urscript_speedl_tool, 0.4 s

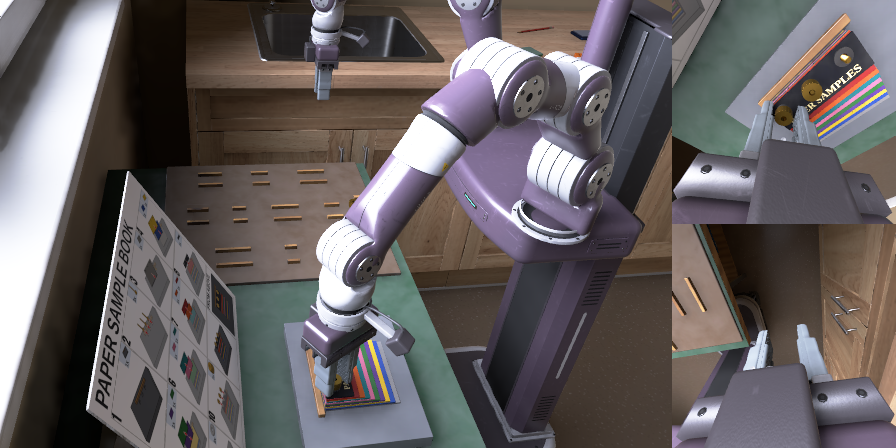R 18 613 1387, 0 100 -1, -19 1 98, 32. L 55 681 575, -1 100 -1, 72 1 69, 26. Base. Camera 1555, 5 59 81, 100 -8 0

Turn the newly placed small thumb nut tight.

speedl(in_tool([0.000, 0.000, 0.000, 0.00, 0.00, 0.00]), a=5) # right
rq_move(169) # right
speedl(in_tool([-0.001, 0.000, 0.001, 0.00, 0.00, -2.24]), a=5) # left
rq_move(183) # left
set_base([0.000, 0.000, 0.000])
